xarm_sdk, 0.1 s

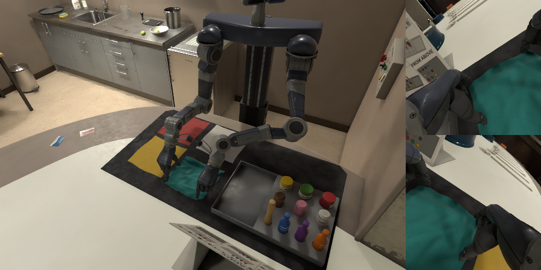R 529 -245 31, 0 12 -99, 99 -12 -1, 65, tips 16 -10 124, 15 97 126, 6 44 74, -10 40 66, -21 39 60. L 559 -68 30, -2 -11 -99, -99 14 1, 65, tips 15 7 124, 15 -103 125, 6 -44 74, -10 -40 66, -21 -39 59. Base. Camera 1193 233 989, -67 -31 -67, -38 92 -4
right.set_servo_cartesian([528.7, -244.8, 30.8, -179.2, -6.9, 82.7])
right.set_gripper_position(577)
right.move_thumb(15.5, -9.6, 123.8)
right.move_index(15.3, 97.3, 126.2)
right.move_middle(6.5, 44.0, 74.1)
right.move_ring(-10.2, 40.5, 66.5)
right.move_little(-21.2, 38.9, 59.7)
left.set_servo_cartesian([558.7, -67.5, 30.4, 179.5, -6.6, -98.3])
left.set_gripper_position(579)
left.move_thumb(14.9, 7.2, 124.1)
left.move_index(14.7, -102.7, 124.7)
left.move_middle(6.2, -43.7, 74.3)
left.move_ring(-9.9, -39.8, 66.5)
left.move_little(-21.1, -38.9, 59.4)
base.move(0.0, 0.0, 0.0)

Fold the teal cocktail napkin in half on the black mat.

right.set_servo_cartesian([528.4, -245.0, 25.3, -179.2, -6.9, 82.7])
right.set_gripper_position(501)
right.move_thumb(15.4, -2.5, 124.9)
right.move_index(15.3, 97.5, 125.7)
right.move_middle(6.5, 43.9, 73.7)
right.move_ring(-10.3, 40.5, 66.4)
right.move_little(-21.0, 39.4, 59.3)
left.set_servo_cartesian([558.5, -66.7, 25.3, 179.5, -6.5, -98.7])
left.set_gripper_position(499)
left.move_thumb(14.9, 0.9, 125.0)
left.move_index(14.7, -98.3, 126.1)
left.move_middle(6.2, -43.7, 73.8)
left.move_ring(-9.9, -40.8, 65.5)
left.move_little(-20.8, -38.8, 59.5)
base.move(0.0, 0.1, 0.0)
